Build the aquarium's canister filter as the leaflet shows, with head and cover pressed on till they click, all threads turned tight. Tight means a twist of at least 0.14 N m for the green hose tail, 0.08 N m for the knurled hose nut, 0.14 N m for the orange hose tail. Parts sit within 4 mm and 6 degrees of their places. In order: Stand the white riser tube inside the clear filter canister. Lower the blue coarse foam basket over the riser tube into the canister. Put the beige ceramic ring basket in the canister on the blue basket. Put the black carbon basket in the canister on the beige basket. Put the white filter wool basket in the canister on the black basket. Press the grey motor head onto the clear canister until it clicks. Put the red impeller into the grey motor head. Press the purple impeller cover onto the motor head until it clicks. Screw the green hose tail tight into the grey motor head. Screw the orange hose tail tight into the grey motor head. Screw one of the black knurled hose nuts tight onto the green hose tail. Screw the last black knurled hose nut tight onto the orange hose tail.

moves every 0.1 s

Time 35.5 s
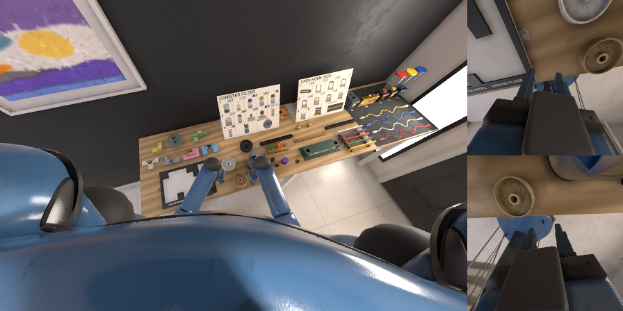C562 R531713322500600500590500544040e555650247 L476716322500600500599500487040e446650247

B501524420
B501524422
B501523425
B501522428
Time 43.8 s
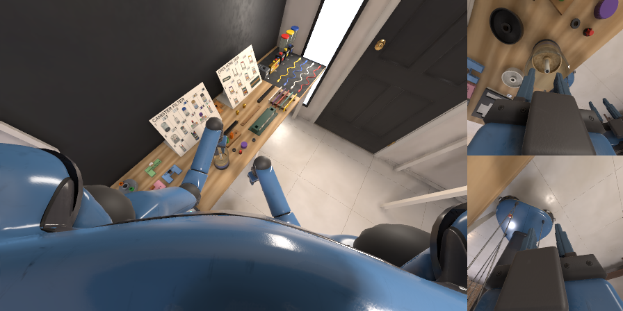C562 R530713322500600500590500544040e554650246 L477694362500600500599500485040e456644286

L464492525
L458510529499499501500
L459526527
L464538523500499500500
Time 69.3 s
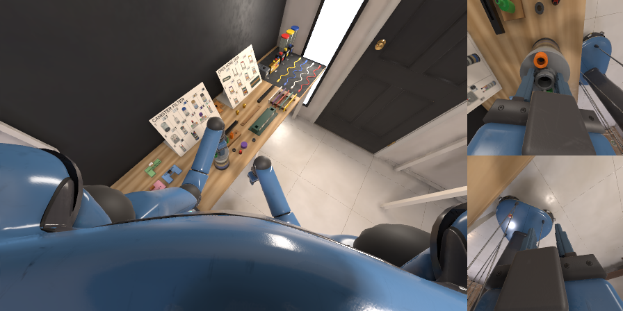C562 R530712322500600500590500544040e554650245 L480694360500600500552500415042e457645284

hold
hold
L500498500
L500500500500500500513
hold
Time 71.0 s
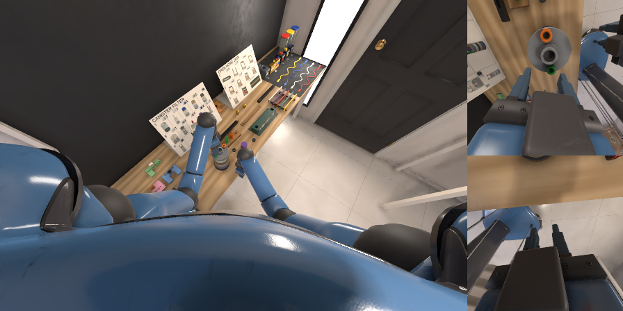C562 R512716334500600499551501586030e545647262 L470682354500600500552500415055e453646279

L453508467
L454511465
L454511465
R500500500 L455509466
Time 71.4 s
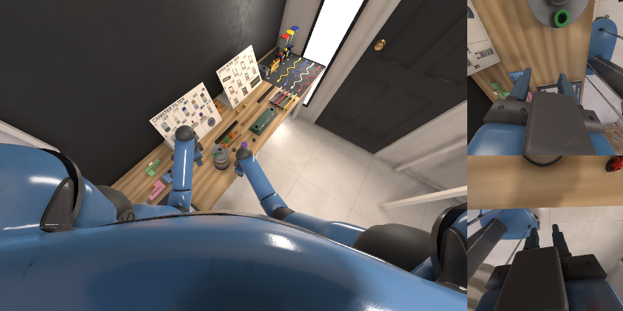C562 R511716336500600500548500588030e545647264 L449686340501600500552500415055e448650263

L458507468
L468504475
R500500500 L478501482
L489500491
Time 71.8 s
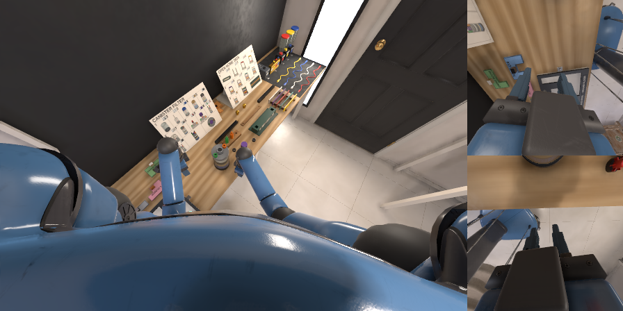C562 R511716335500600500548500588030e545647263 L435688328501600500552500415055e449650253

hold
hold
hold
hold
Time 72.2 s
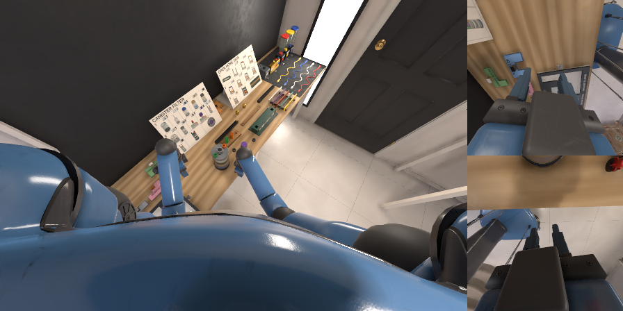C562 R511716335500600500548500588030e545647263 L434688328500600500552500415055e448650252

hold
B501499501
B502493507
B505485516
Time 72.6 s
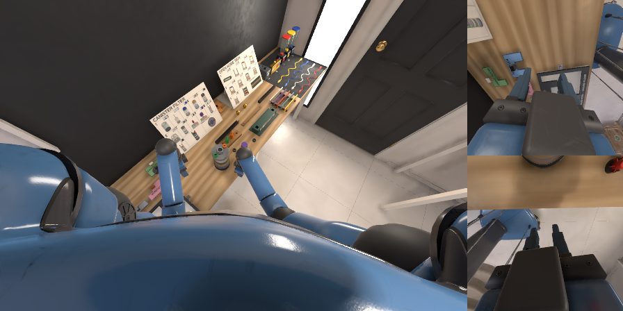C562 R512716335500600500548500588030e545647263 L435688328500600500552500415055e449650253

B508478526
L503499500 B511471534
B513464541
B516458548
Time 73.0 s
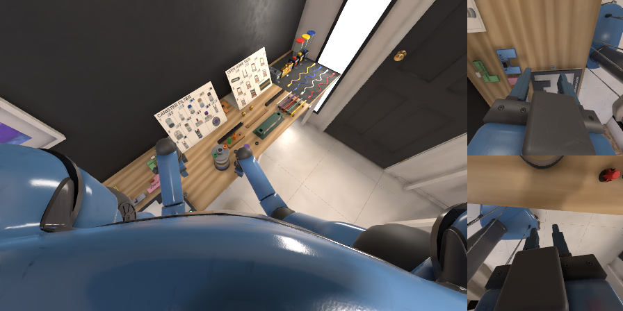C562 R512716335500600500548500588030e543647262 L434688328500600500552500415055e447650253

B518453555
B521448561
B523444566
B524441570
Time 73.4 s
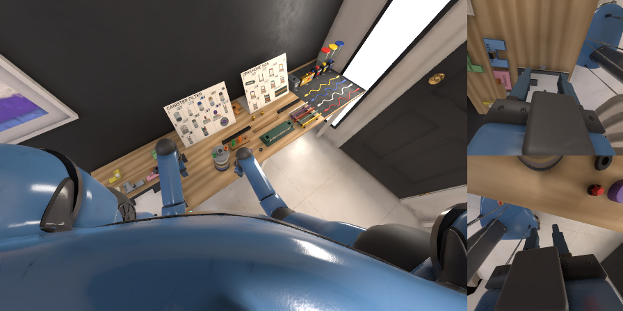C562 R512716336500600500548500588030e543647262 L434688328500600500552500415055e446650253

B525438573
B526436575
B527435576
B527435577
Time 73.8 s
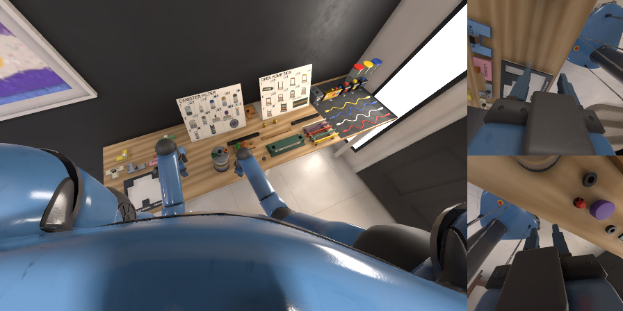C562 R511716336500600500548500588030e542647262 L434688328500600500552500415055e445650253

B527436576
B526438574
B525440571
B523443567
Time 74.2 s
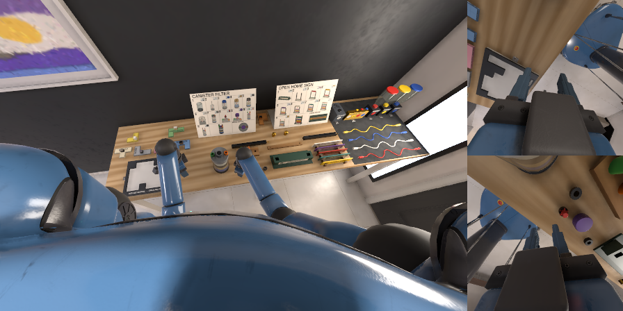C562 R511716335500600500548500588030e542647262 L434688328500600500552500415055e445650253

B521447563
B519452557
B517457551
B514462544
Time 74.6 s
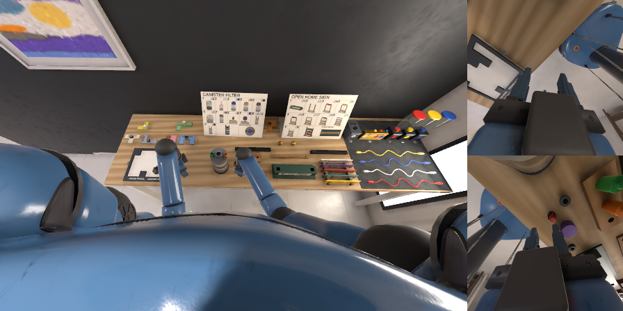C562 R511716335500600500548500588030e543647262 L434688328500600500552500415055e446650253

B511468537
B509476529
B506483520
B503490511
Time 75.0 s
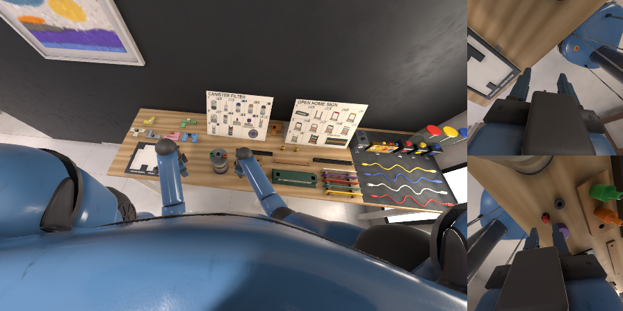C562 R511716335499600500548500588030e543647263 L434688328500600500552500415055e447650252

hold
hold
hold
hold
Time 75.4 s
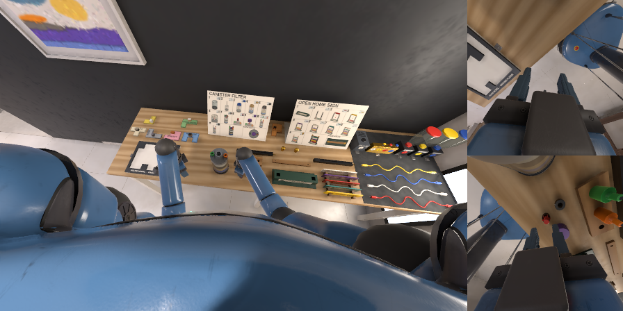C562 R512716335500600500548500588030e545647263 L434688328500600500552500415055e449650252

hold
hold
R501506501
R500514501
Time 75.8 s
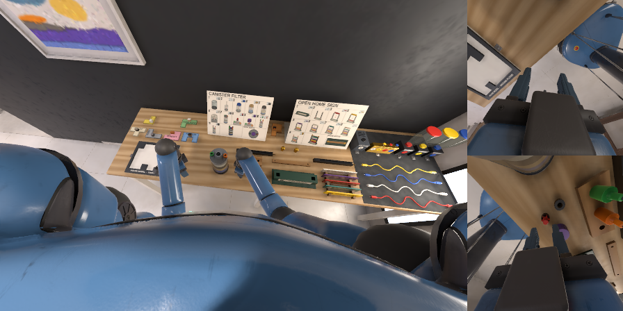C562 R511717335500600500548500588030e544647264 L434688328500600500552500415055e448650252

R499521502
R499524503
R500520502
R501514500
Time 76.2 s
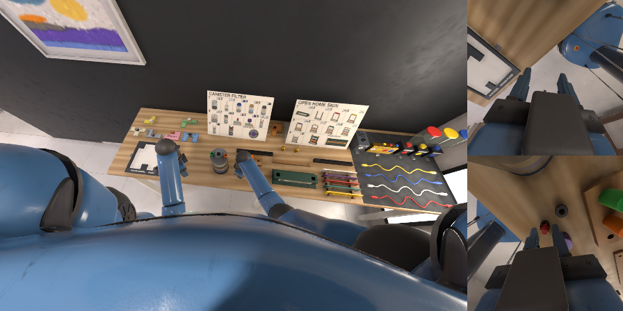C562 R511728336500600500548500588030e544646266 L434688328500600500552500415055e449650252

R501507500500500500500
hold
hold
R500499499500500500480
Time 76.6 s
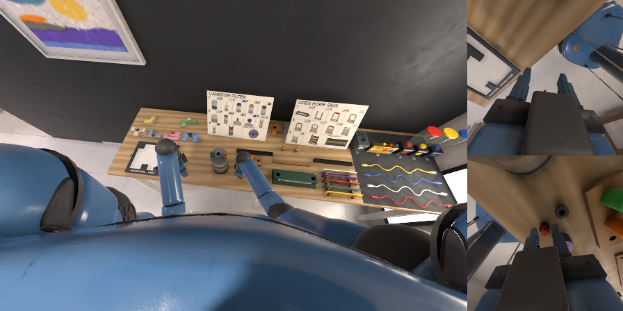C562 R511729336500600500548500588030e543646267 L434688328500600500552500415055e448650252

hold
hold
hold
hold
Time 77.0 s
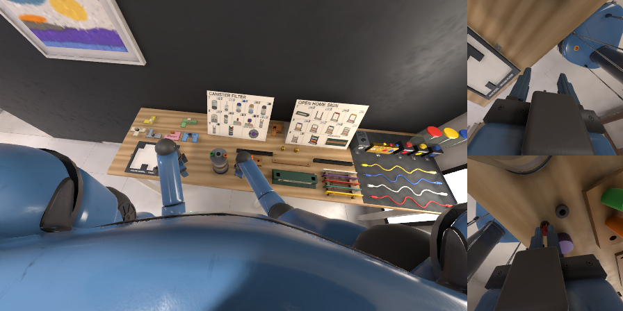C562 R511729336500600500548500588012e543646267 L434688328500600500552500415055e448650252

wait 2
R499500500500500500497
hold
R500500500
hold
R500498500
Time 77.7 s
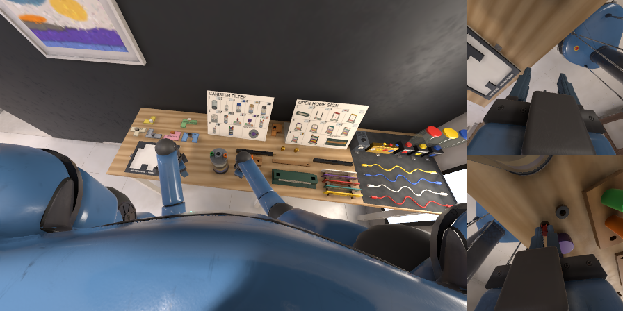C562 R511729336500600500548500588012e543646267 L434688328500600500552500415055e448650252

R500490500
R498480500
R494466499
R490455498
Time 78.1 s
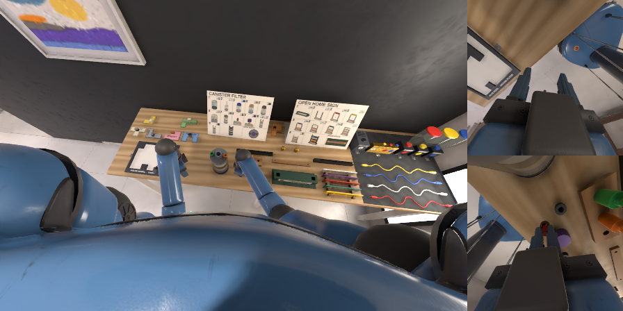C562 R510720336500600500548500588012e544646265 L434688328500600500552500415055e448650252

R486449499
R482447501
R477448504
R474450507
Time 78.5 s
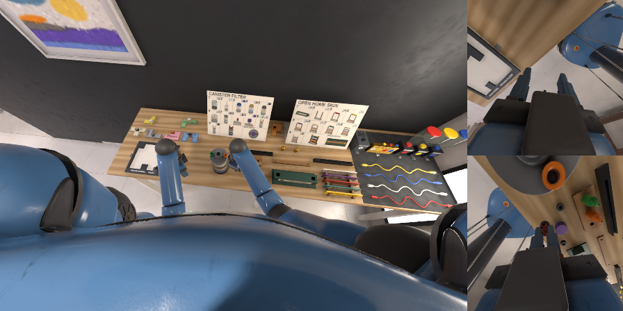C562 R504700336500600500548500588012e541645267 L434688328500600500552500415055e448650252

R469454513
R466461519
R464473525
R465484530
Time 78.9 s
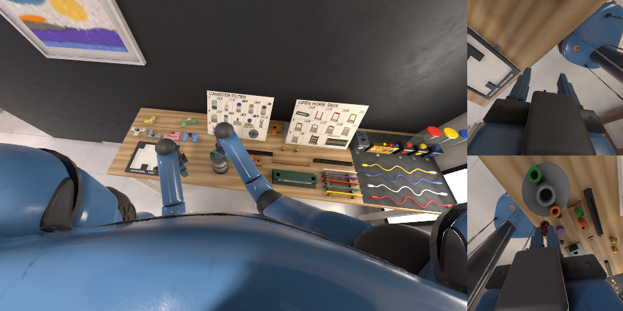C562 R488681345500600500548500588012e531639279 L434688328500600500552500415055e448650252

R473494526
R483501519
R492502510
hold
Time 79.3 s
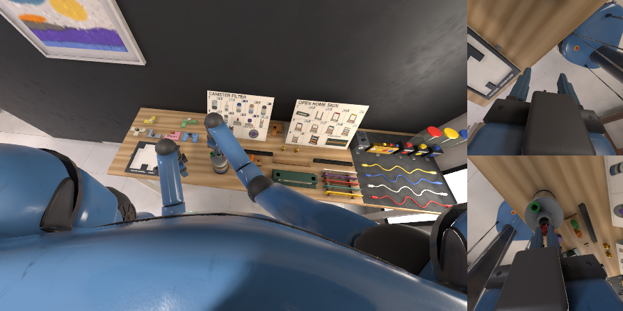C562 R480680353500600500548500588012e524631287 L434688328500600500552500415055e449650252

hold
hold
R499505499
R498510499
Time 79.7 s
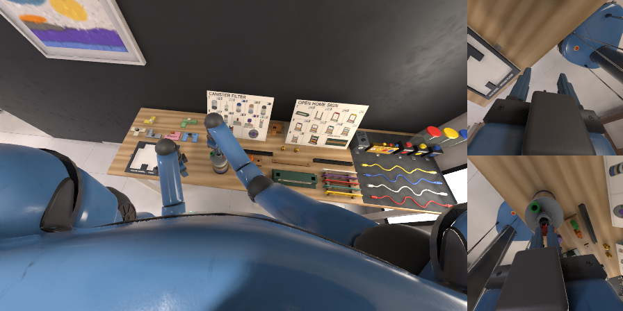C562 R479680353500600500548500588012e524631288 L434688328500600500552500415055e448650252

R498512499
R499512500
R501512500
R501510500
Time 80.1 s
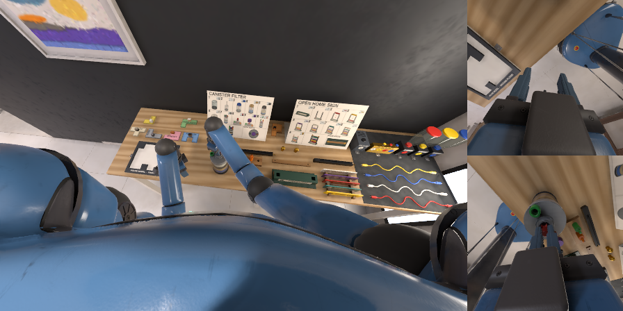C562 R479686353500600500548500588012e524632287 L434688328500600500552500415055e448650252

R500506499
hold
R500500500
hold
R500500500500500500512
hold
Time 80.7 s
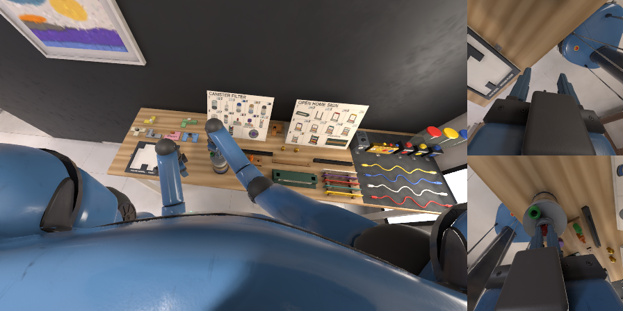C562 R479688353500600500548500588012e524632287 L434688328500600500552500415055e448650252

hold
hold
hold
hold
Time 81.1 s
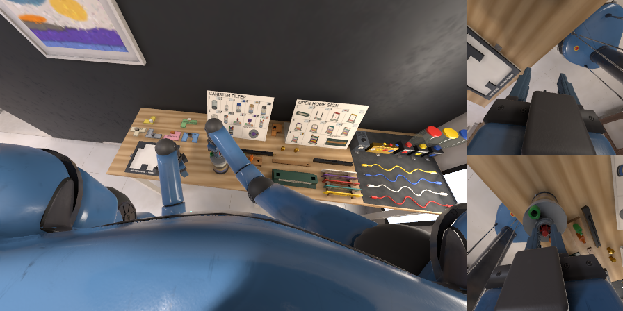C562 R479688353500600500548500588024e524632287 L434688328500600500552500415055e448650252

R501498500500500500536
R501490500
R502482499
R509479497
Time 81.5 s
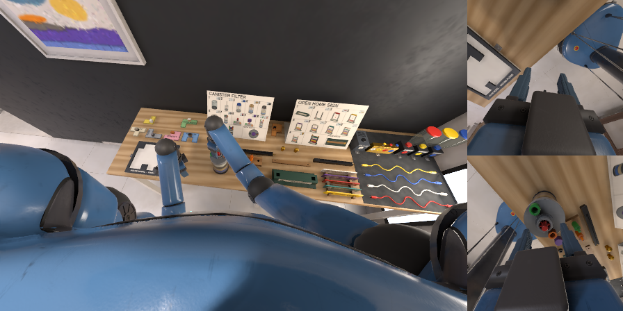C562 R480682353500600500548500588060e524632287 L434688328500600500552500415055e448650252

R520481493
R532493489
R541508487
R543524487
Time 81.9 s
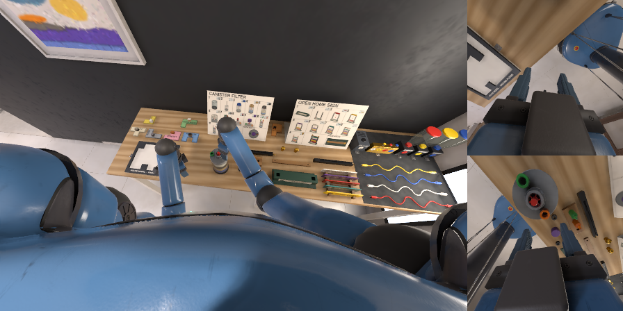C562 R494682348500600500548500588060e532638281 L434688328500600500552500415055e448650252

R541534488
R537541488
R534544489
R533545489
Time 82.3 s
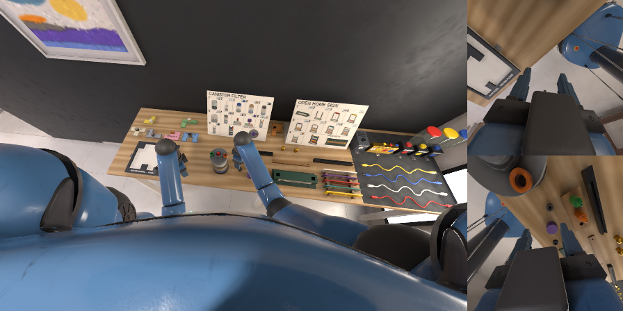C562 R511700343500600500548500588060e542644271 L434688328500600500552500415055e448650252

R532545489
R530544490
R528540491500499500500
R523531492
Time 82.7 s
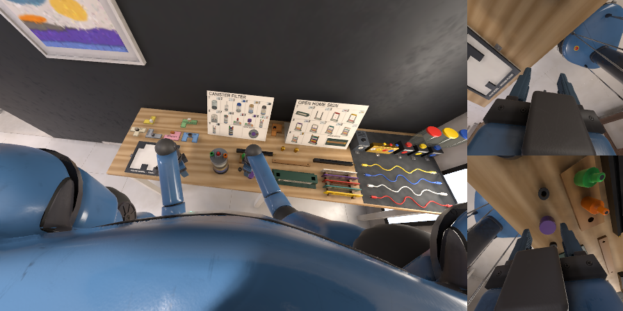C562 R523719339499600499547501588060e547647265 L434688328500600500552500415055e448650252

R515520495
R507510497
R502503499
hold
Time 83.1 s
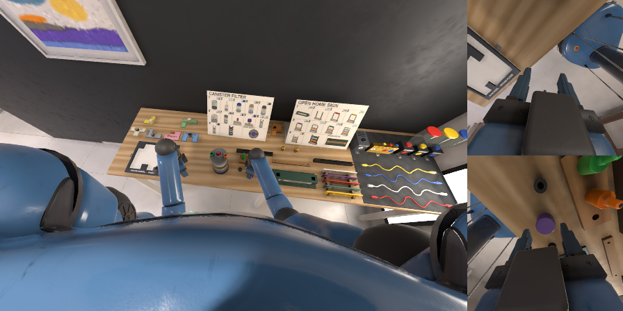C562 R526723338500600500547501588060e549647263 L434688328500600500552500415055e448650252

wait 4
R499499500
hold
hold
hold
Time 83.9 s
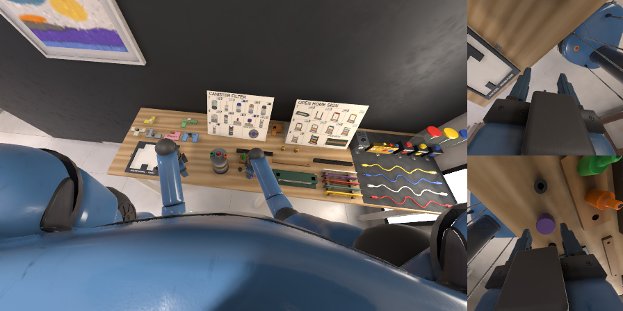C562 R526723338500600500547500588060e549647263 L434688328500600500552500415055e448650252

R500510500
R500520500
R500523500
R500520500
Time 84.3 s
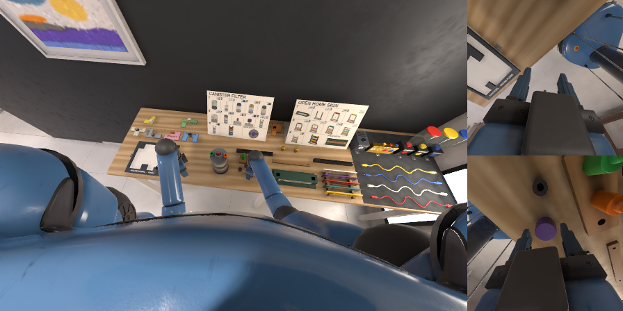C562 R526730338500600499547501588060e548647265 L434688328500600500552500415055e448650252

R500511500
R500503500501500500500
hold
R500499499500500500460
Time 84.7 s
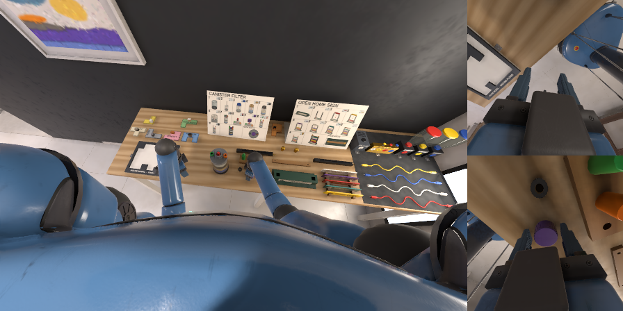C562 R526733338500600500547500588060e548647266 L434688328500600500552500415055e448650252

R500499500500500500460
R500500500500500500460
R500500500500500500460
R500500500500500500460
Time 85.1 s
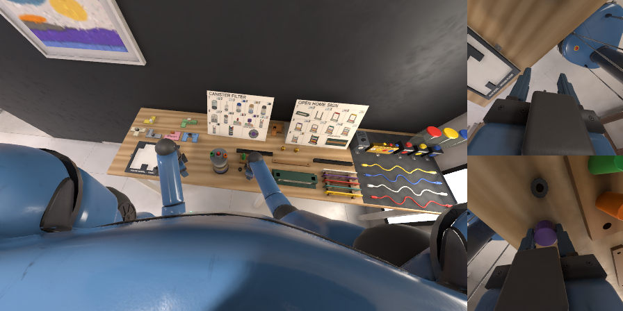C562 R526733338500600500547500588043e548647266 L434688328500600500552500415055e448650252

R500500500500500500490
R500500500500500500490
R500500500500500500490
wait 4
R499488500
R496475501
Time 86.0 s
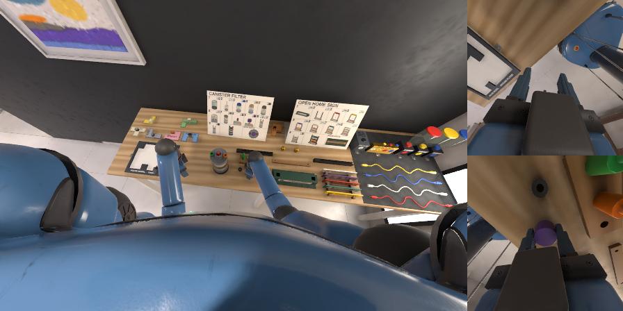C562 R526731338500600500547500588043e548647265 L434688328500600500552500415055e448650252

R489461503
R481450504
R474445506
R470445508
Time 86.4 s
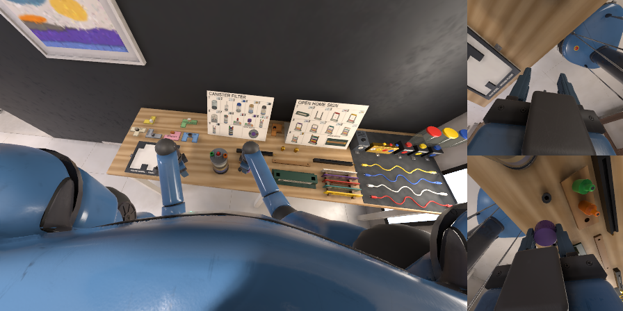C562 R518710340500600501547499588043e546647265 L434688328500600500552500415055e448650252

R466447510499499500500
R462450512
R458455514
R455460515
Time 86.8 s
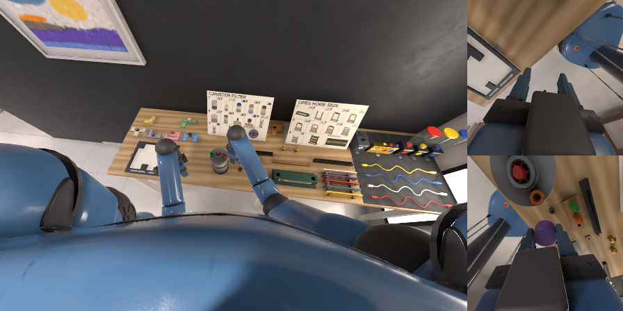C562 R500686346500600500547500588043e538642275 L434688328500600500552500415055e448650252

R451470516
R450480517500499500500
R459491514
R471499510
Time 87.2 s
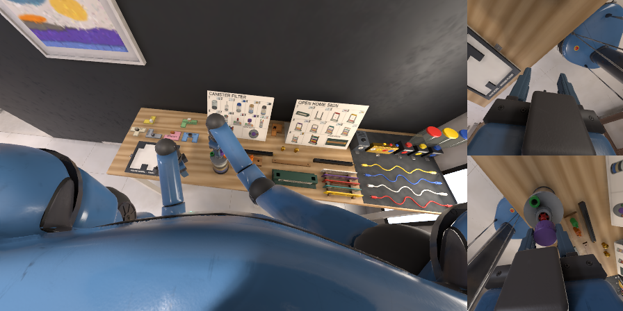C562 R481679352501600500546500589043e526633286 L434688328500600500552500415055e449650252

R486502505
R496501501
hold
hold
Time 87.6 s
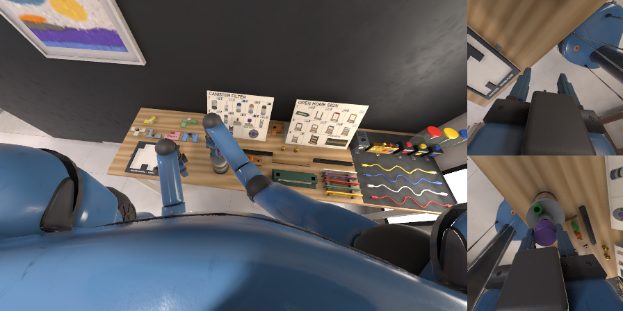C562 R478680353500600500546500589043e523631288 L434688328500600500552500415055e448650252

hold
hold
R500506501
R501513501
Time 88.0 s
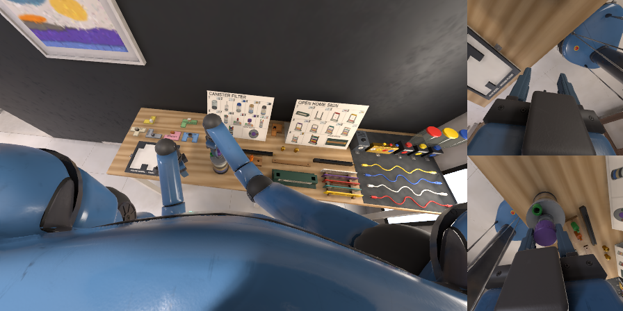C562 R478682353500600500546500589043e523631288 L434688328500600500552500415055e449650252

R501516501
R500516500
R500515500
R500514500
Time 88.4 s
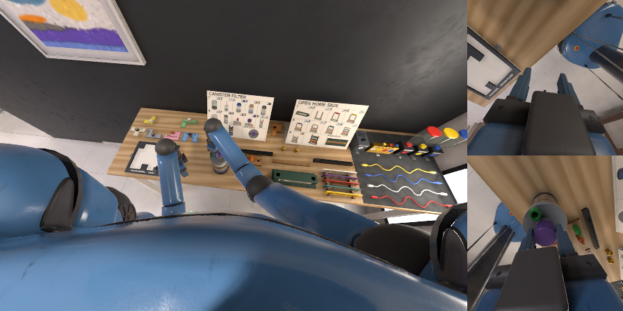C562 R478688353500600500546500589043e523631288 L434688328500600500552500415055e448650252

R500512500
R500515500
R500516500500500500500
hold
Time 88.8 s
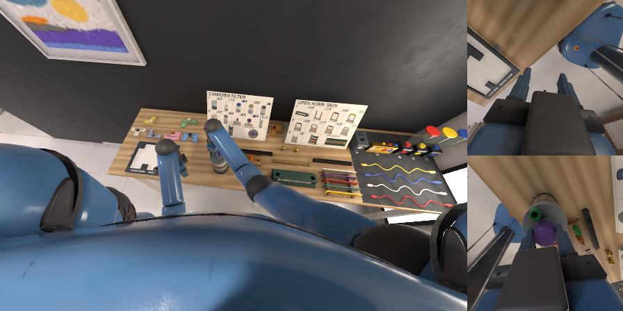C562 R477689355500600501546500589043e523631290 L434688329500600500552500415055e448650254

R500511500
R500507500
R500502500
R500497500
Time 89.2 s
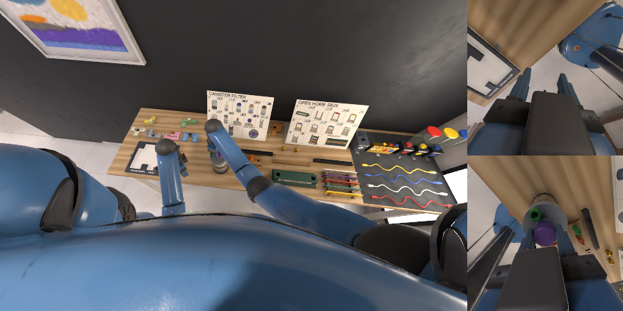C562 R478688353500600501546500589043e524631287 L434688328500600500552500415055e448650252

hold
hold
hold
R500498499
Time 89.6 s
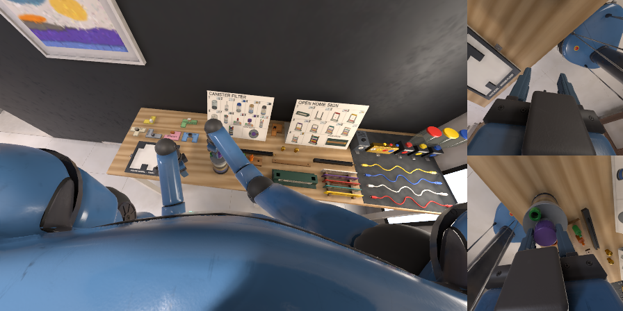C562 R478688353500600500546500589043e524632287 L434688328500600500552500415055e448650252

R500499500500500500511
hold
hold
hold
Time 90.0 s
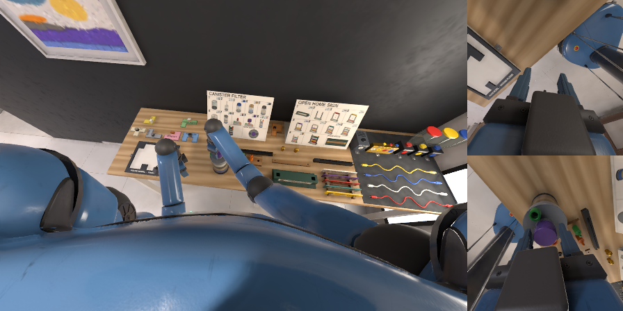C562 R478688353500600501546500589054e524631287 L434688328500600500552500415055e448650252

R500499499
R500491499
R501481500500500500484
R506475502
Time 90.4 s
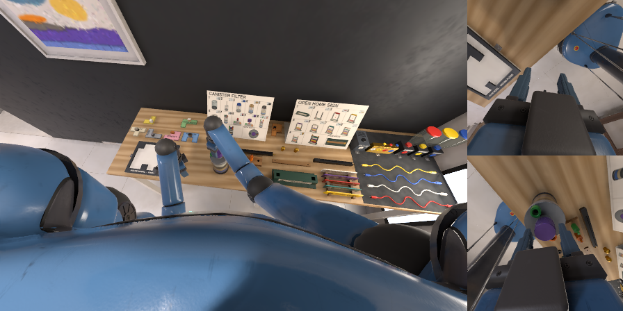C562 R479683353500600501546500589054e524631287 L434688328500600500552500415055e448650252

R513475504
R525485508
R536498512
R541515514
